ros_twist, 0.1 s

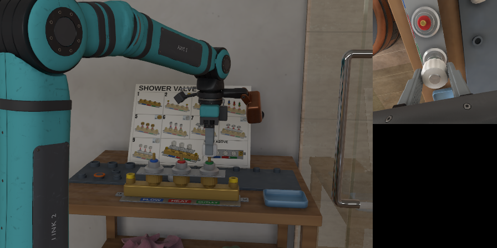R 511 -364 142, 0 0 -100, 97 -23 0, 40. Camera -603 -155 421, 97 -13 -19, -13 -99 1

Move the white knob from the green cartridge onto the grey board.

twist: {linear: {x: 0.098, y: 0.076, z: 0.041}, angular: {x: 0.00, y: 0.00, z: 0.00}}
gripper: {position: 0.027}
